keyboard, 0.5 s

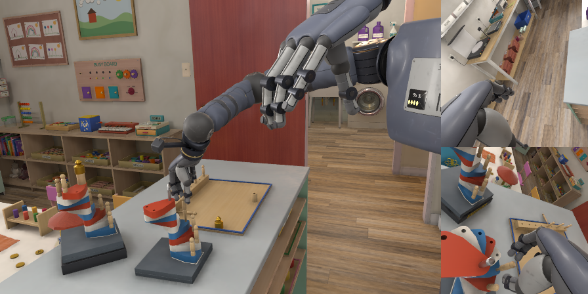R -121 374 878, 5 100 -7, -55 9 83, 30, tips 15 25 124, 24 69 126, 6 69 125, -10 40 63, -22 40 57. L 109 76 426, 0 100 0, 95 0 32, 96, tips 15 12 123, 21 -106 124, 4 -106 125, -13 -107 122, -28 -104 102. Base. Camera 541, -1 26 96, 100 5 0

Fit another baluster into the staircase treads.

R> a12 r12 w19 ring 0 0 3
